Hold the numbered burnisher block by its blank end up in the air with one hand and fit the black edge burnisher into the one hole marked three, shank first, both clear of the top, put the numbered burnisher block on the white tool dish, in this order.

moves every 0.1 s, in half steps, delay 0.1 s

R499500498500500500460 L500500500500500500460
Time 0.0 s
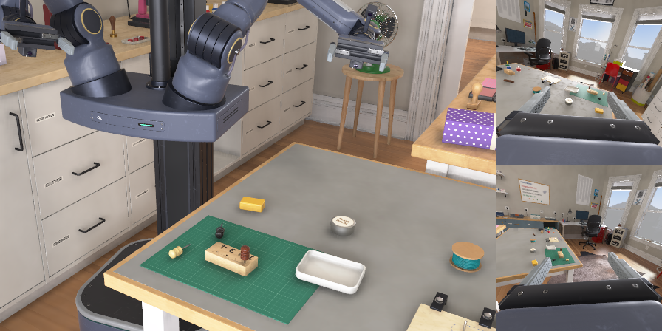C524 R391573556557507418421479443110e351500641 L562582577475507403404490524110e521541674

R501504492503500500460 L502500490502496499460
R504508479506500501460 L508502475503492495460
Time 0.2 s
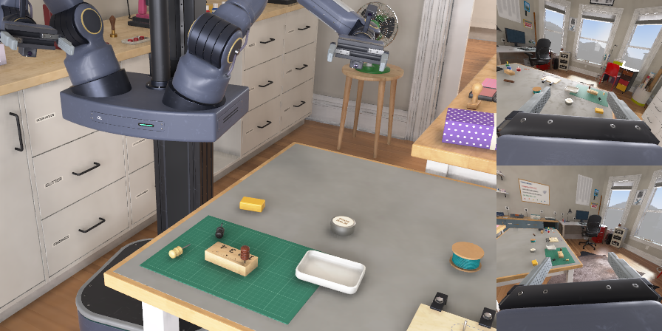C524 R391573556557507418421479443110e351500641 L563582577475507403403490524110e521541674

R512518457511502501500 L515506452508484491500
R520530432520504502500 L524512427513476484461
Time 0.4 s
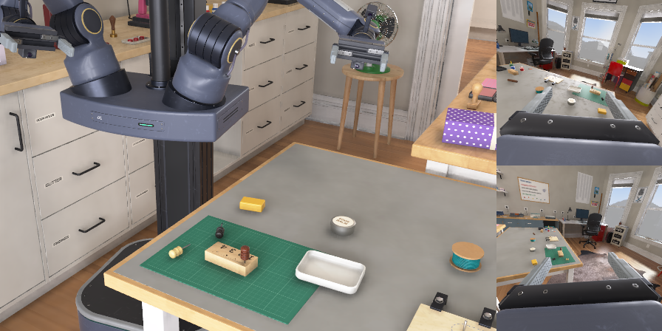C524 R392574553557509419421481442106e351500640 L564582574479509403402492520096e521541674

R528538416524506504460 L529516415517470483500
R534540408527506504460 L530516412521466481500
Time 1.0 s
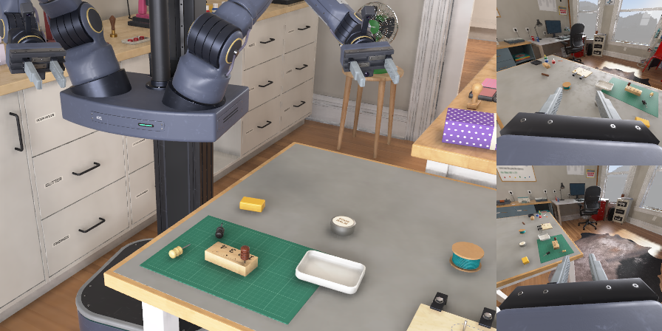C524 R403586527551532420417494445036e351504618 L572585549515529406401510487064e526535666

R562538424524512501500 L506458447517460486500
R566540429526514500500e582510429 L499442454516458487500
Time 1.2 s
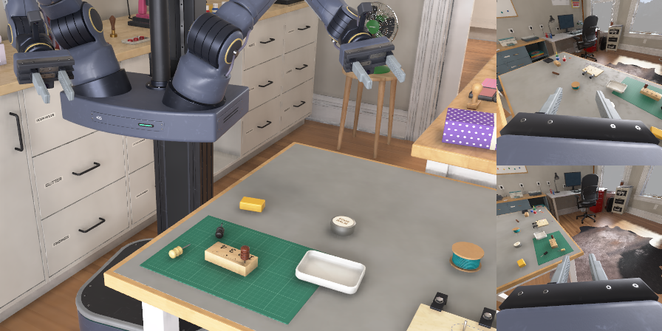C524 R410590519548539421415498448036e355506610 L574583543530534411405517475064e529535664

R570540434526516500500e609506438 L486434457513458487500
R574540438524516501500e628508449 L472432456510458490500e509442428
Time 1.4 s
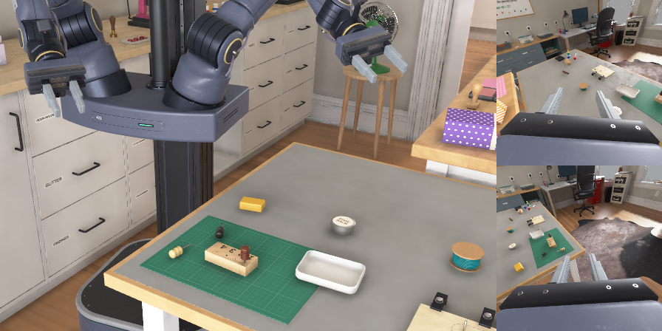C524 R417594511544546423412503452036e363507602 L573576538544537418410523462064e530532660

R579540445523516500500e634514459 L457446447509462495500
R582542449523516500500e633524465 L439464434513466500500
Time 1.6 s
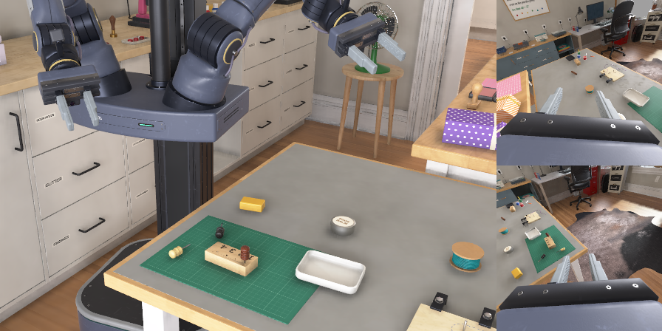C524 R425598505540553425410507457036e375508596 L570570533556538426417527451064e531527654

R585542455524518501500e626532471 L429490424515472506500
R587542461524518501500e611538475 L420510423517478512500
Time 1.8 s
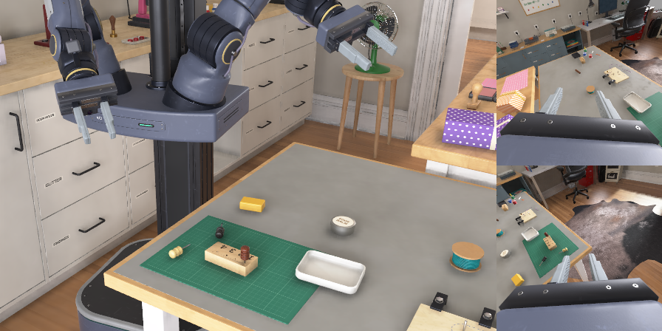C524 R434603500536559428408510462036e388511592 L563567525563542435423529443064e530518641

R589542470524518501500 L421524427518482516500
R588544475522520502500e580552472 L421534433519484521500
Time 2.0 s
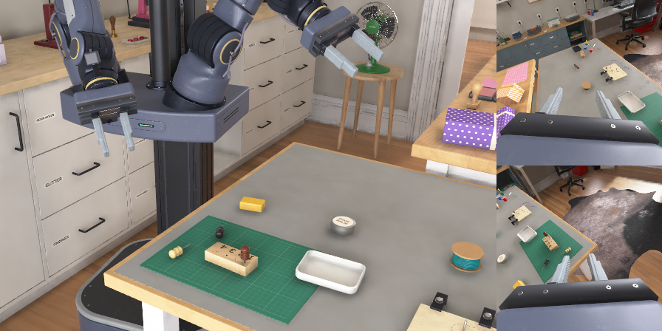C524 R443608496532565431406513469036e399514590 L555569517566549443426529439064e526509625

R594546483522520502500 L421546430517482525500
R594546489522520502500e552566463 L426554431514480530500
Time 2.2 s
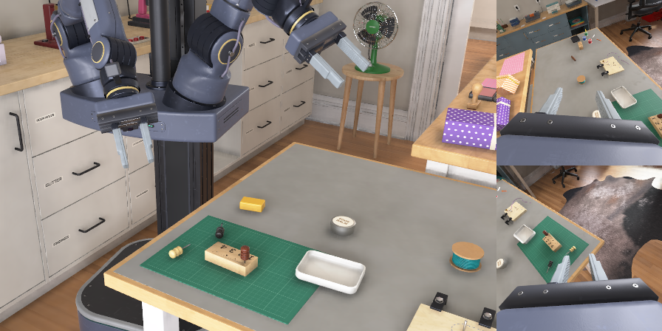C524 R452612493526571435404514477036e407519587 L547573510565558450427527437064e517502611

R594546499522520502500e541572459 L437562428509480534500
R593548505522520502500e543582461 L450570425503482536500
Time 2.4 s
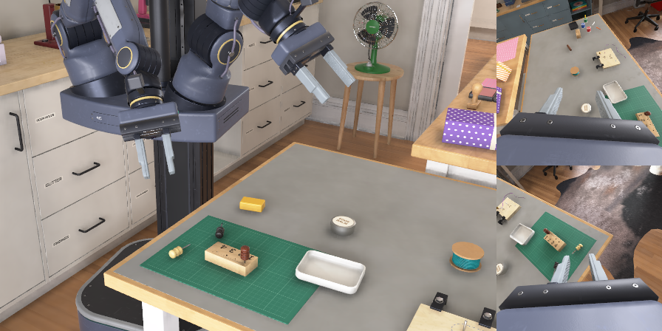C524 R462617492521577439402515485036e413526583 L540579503562567458430522433064e503498597

R591550511521520504500e551590467 L464580424499486534500
R589554518522518505500 L473586424498490535500
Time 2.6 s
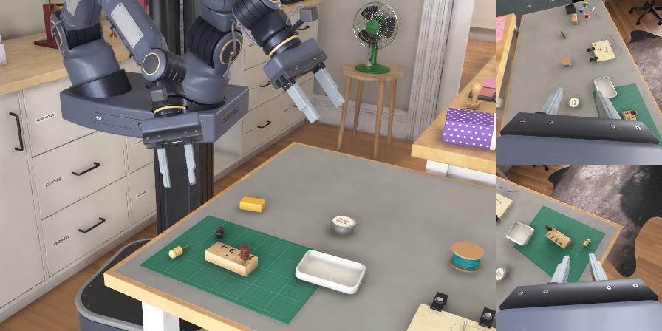C524 R472623492516582444401515493036e417534579 L536587494556574462432515428064e491498583

R576554518518516506500 L480582434496492534500
R559554516515514506500e552604491 L485574446497494531500e537544434
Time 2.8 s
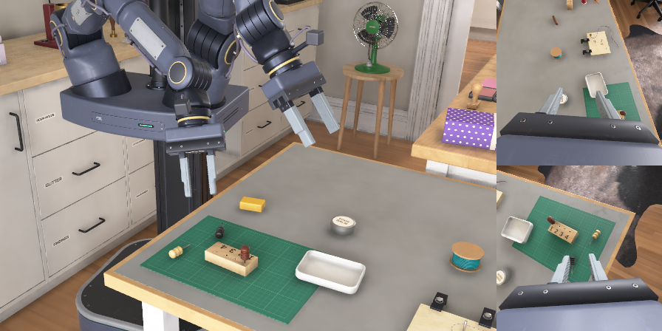C524 R481628494511586450401513501036e423544576 L533596486548580463433506426064e488503572

R537544511508510504500 L490556462496496524500e545534457
R512532503 L495536478495496517500e536524474
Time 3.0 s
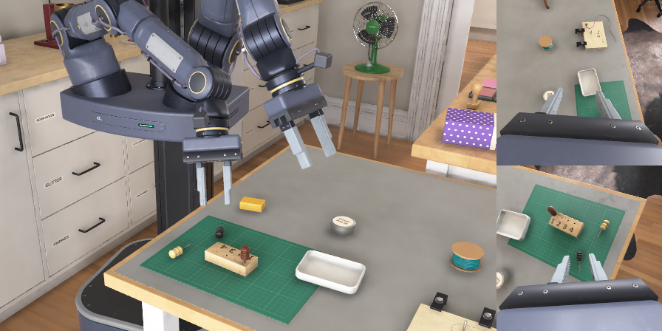C524 R487634496507589454401511506036e429554576 L532604480540584464435499424064e491507565

R503518500 L497518490496498511500
R497506500
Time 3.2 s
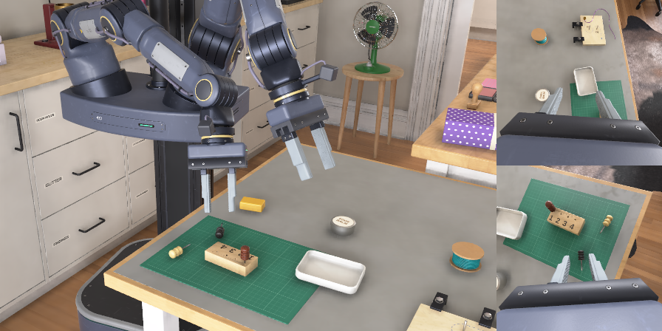C524 R488637495506589454401510507036e431560575 L532608478536586463436494423064e494510562

L498498501
hold
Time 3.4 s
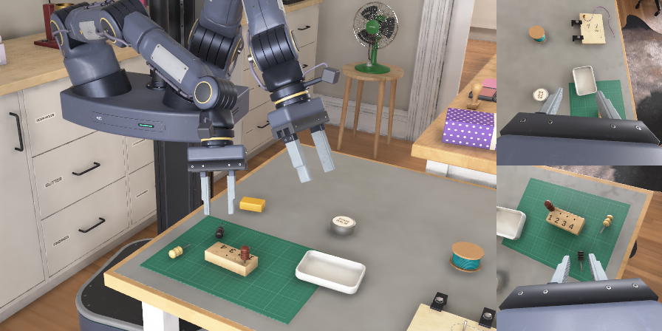C524 R488638495506589454401510507036e432561575 L532608478535586463436493424064e496510561

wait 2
L498496504
R498496504 L497494505
L497494505
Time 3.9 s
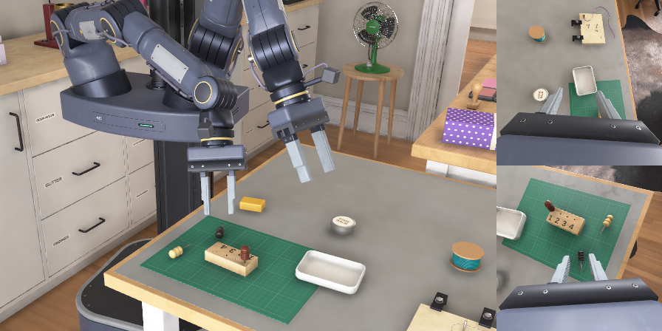C524 R488638495506589454401510507036e431561575 L532608478535586463436493424064e496510561

R498496504
hold
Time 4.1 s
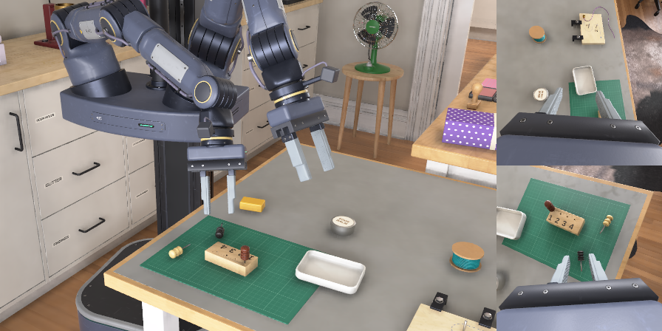C524 R487638495506589454401510507036e431560575 L531608478535586463436493424064e496510562

hold
R499510498502502499500
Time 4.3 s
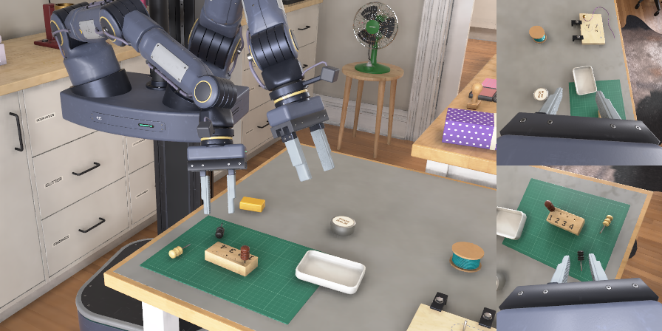C524 R487638495506589454401510507036e431560575 L531608478535586463436493424064e496510562

R499524496502504499500
R499536493500506500500
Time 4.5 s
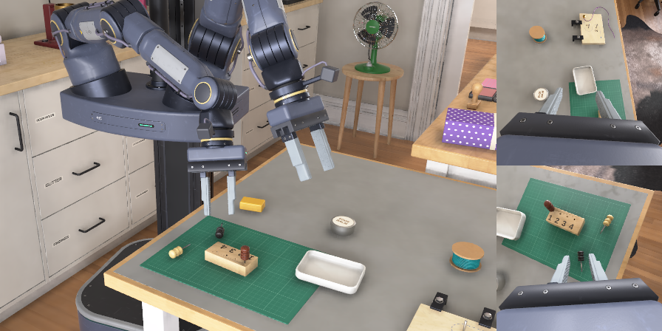C524 R488639495506589455401511508036e431561575 L531608478535586463436493424064e496510562

R499536493
R499530496500502500500
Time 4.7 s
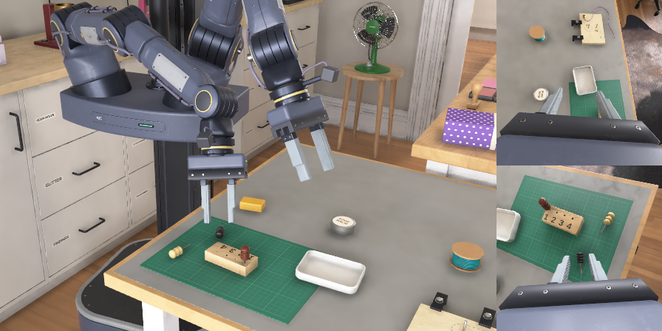C524 R488643494505589455401511510036e432566575 L532608478535586463436493424064e496510562

R497518497
R499508498
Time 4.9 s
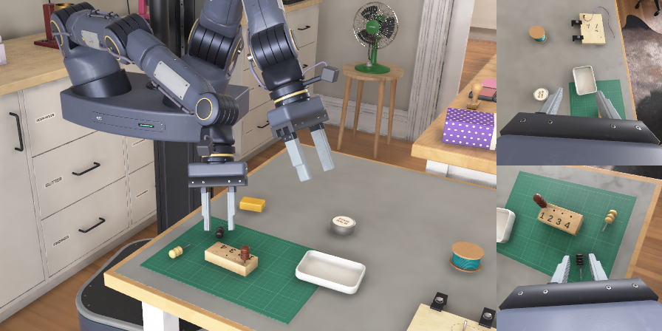C524 R488646493505589455401511510036e433570575 L532608478535586463436493424064e496510562

R498504501
hold
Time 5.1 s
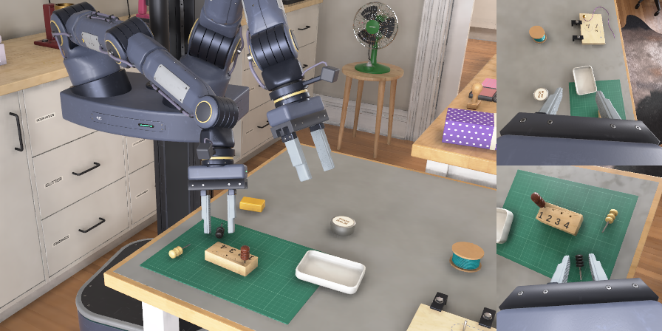C524 R488647493505589455401511510036e434572575 L531608478535586463436493424064e496510562

hold
R500498503500500500464
hold
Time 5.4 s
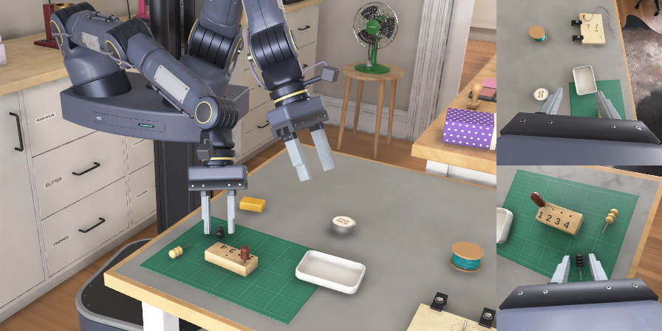C524 R488647493505589455401511510036e434573575 L532608478535586463436493424064e496510562

R498500504
hold
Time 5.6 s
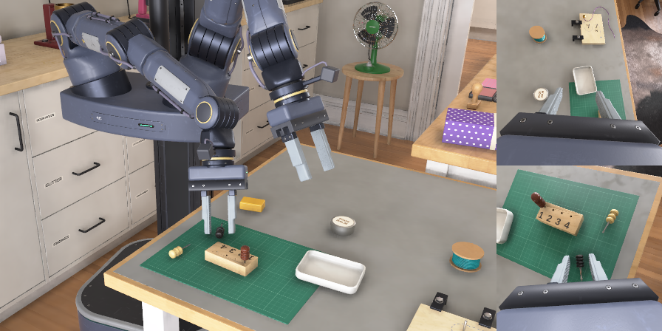C524 R488647493505589455401511510036e434573575 L532608478535586463436493424064e496510562

R497498503
hold
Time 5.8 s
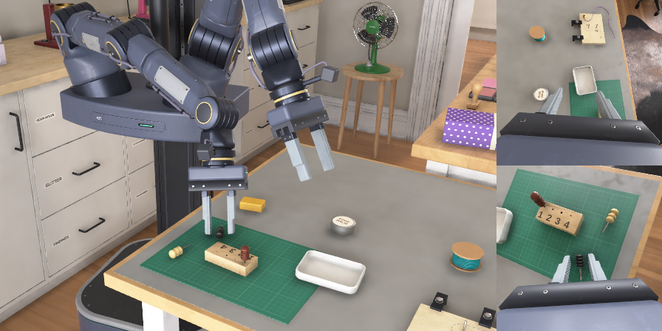C524 R488647493505589455401511510027e434573575 L532608478535586463436493424064e496510562

hold
hold
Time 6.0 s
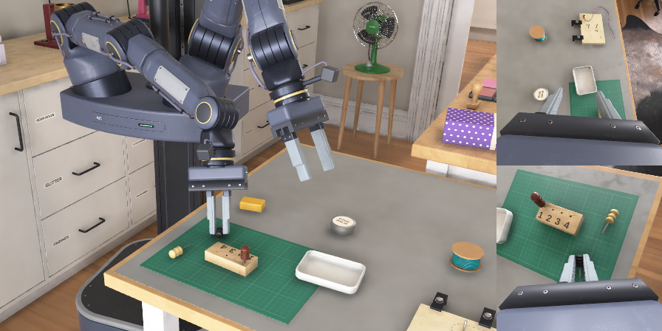C524 R488647493505589455401511510015e434573575 L532608478535586463436493424064e496510562

hold
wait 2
R498492504
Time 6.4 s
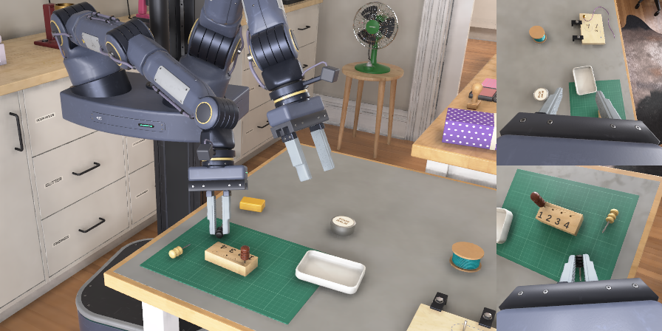C524 R488647493505589455401511510015e434573575 L532608478535586463436493424064e496510562

R498482501499500498500
R498464494493496495500
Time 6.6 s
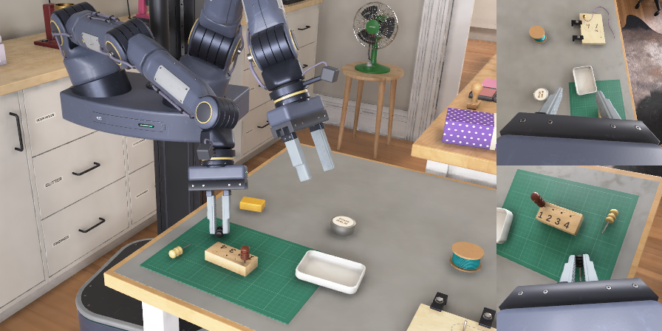C524 R488647493505589455401511510015e434573575 L532608478535586463436493424064e496510562

R495452484488490489500
R490454475480480478500
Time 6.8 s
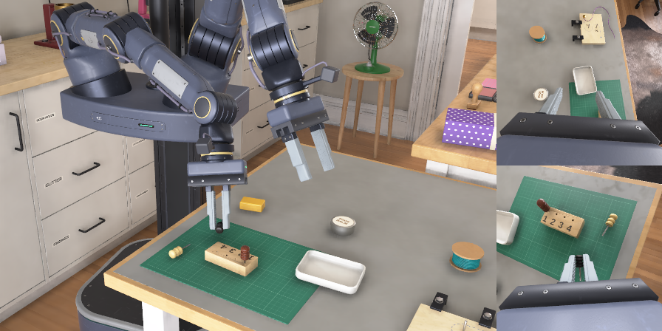C524 R488643492508588453401513508015e433569574 L532608478535586463436493424064e496510562

R487462467473474470500
R484468467468472467500
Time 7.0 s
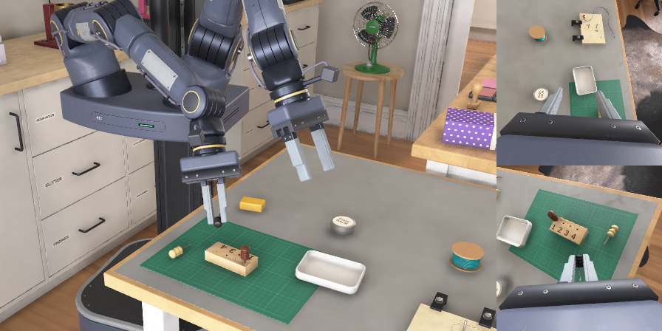C524 R487639488519583447402522499015e428561573 L532608478535586463436493424064e496510562

R485466471468472467500
R482462478467472468500
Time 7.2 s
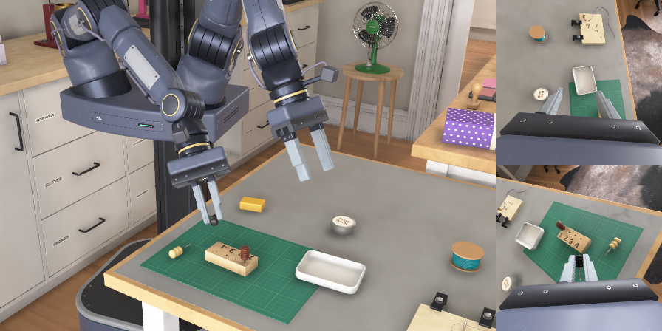C524 R485636485533573441406532487015e421555571 L531608478535586463436493424064e496510562

R476456483465472466500
R472450491465474466500e480476501
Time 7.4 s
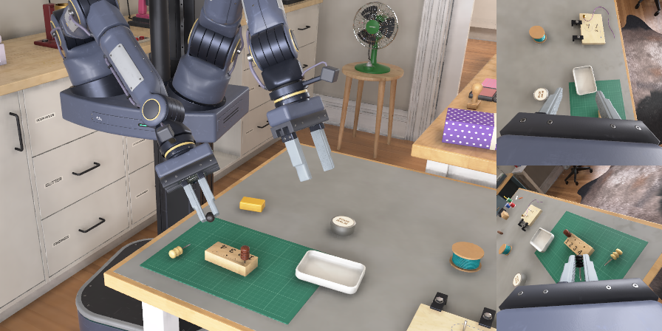C524 R483632482547561437412540474015e416551570 L531608478535586463436493424064e496510562

R466444496464474468500 L497498503
R460440501462476469500 L487502503
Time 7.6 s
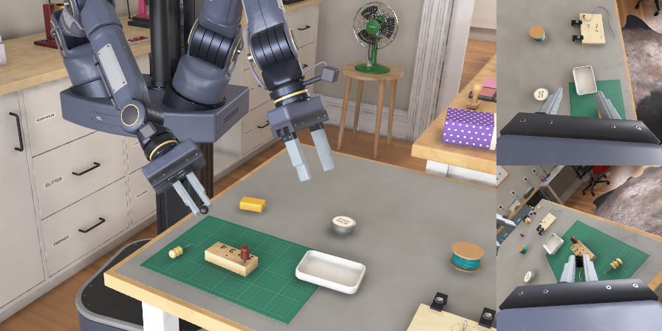C524 R480627481559548435420546461015e414548570 L532608478535586463436493424064e496510562

R452436508461476467500 L470510501502498499500e497504493
R446434515461478467500 L443520502504496499500e480508485
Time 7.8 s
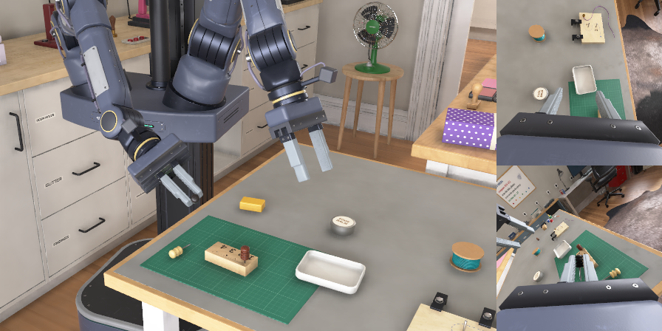C524 R476621482569532435429548448015e410547569 L530608478535586463436493424064e495510562

R439430520461478467500 L421530504504496499500
R431428529460478466500 L404538502503496500500
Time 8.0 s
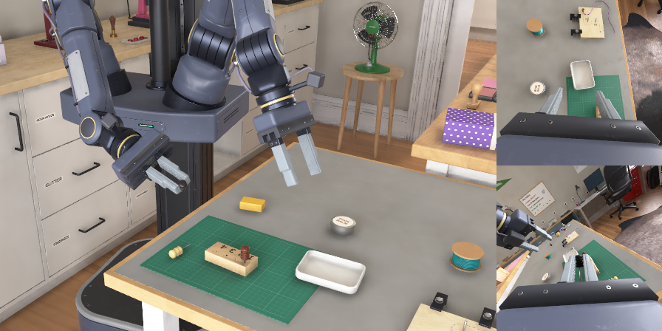C524 R470614483576515437438547437015e404547567 L524611478536586465437495422064e494511560

R424428536460480466500 L399540502503494500500
R417430541460480466500e433522484 L399540502504494499500
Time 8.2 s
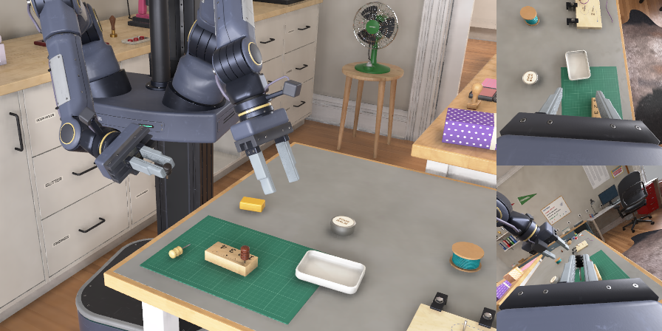C524 R463607486581498442449544426015e397547566 L514615478536587466438495421064e488512558

R410432544460482466500e439524488 L400540503504494499500
R405436548462484466500e437526489 L400542503504494499500
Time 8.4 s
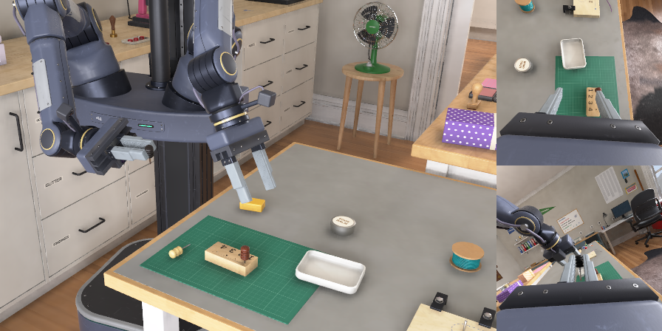C524 R454600490584481449458539418015e390548564 L504619478538587468440497420064e482514555

R405442548464486468500e437528492 L402544502504494499500
R423456541472488474500e451526493 L418546500503496500500
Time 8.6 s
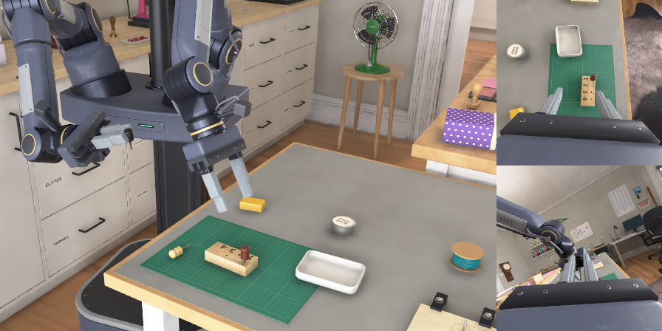C524 R444594495583465456467532411015e383550564 L493624478539587471442498419064e475516552

R446472528481492482500e468522495 L443548499503496500500
R470484517488494489500 L473540498
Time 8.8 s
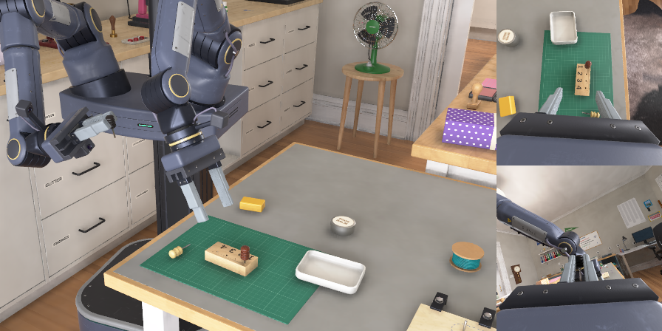C524 R436590498581455463472527408015e378552563 L486629478539588472443499418064e468520549

R483490511 L492528499
R493494508497498497500 L503512500
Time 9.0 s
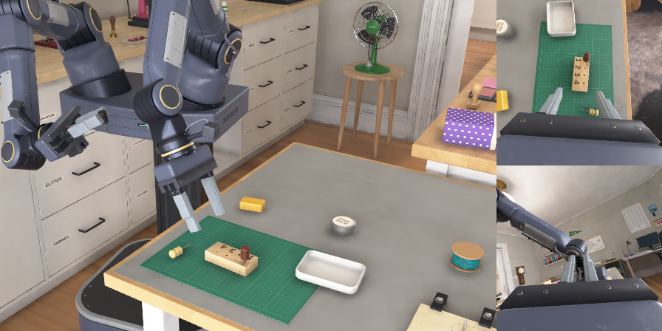C524 R434589499580451466475524406015e376553563 L483633478540588473444500417064e465523547

R498496504
hold
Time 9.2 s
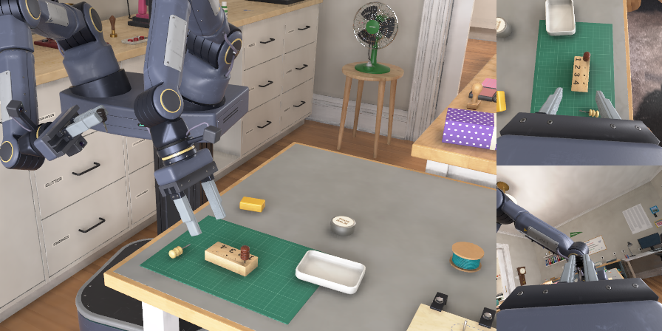C524 R433589500580450466475524406015e375553563 L484634478539588473444500417064e465524546

hold
hold
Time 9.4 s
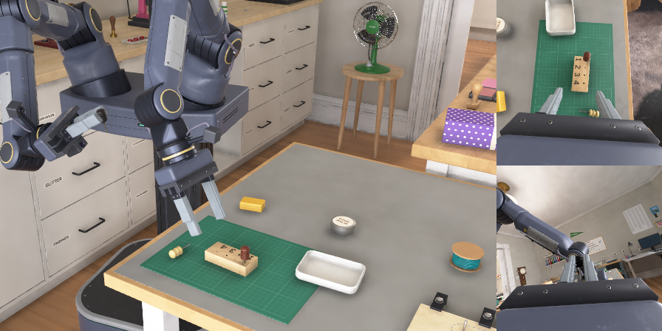C524 R433589500580450466475524406015e375554563 L484634478539588473444500417064e465524546

hold
L501498502
hold
R503498503
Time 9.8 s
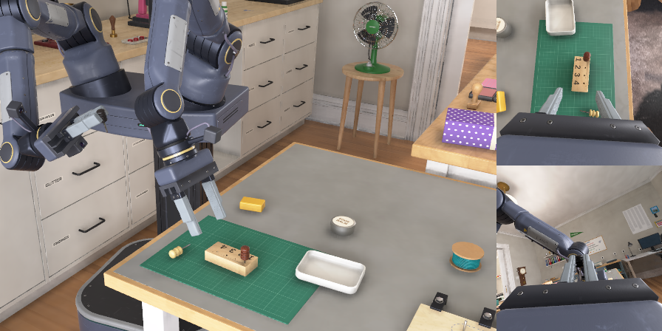C524 R433589500580450466475524406015e375554563 L484634478539588473444500417064e465524546

hold
R500498503
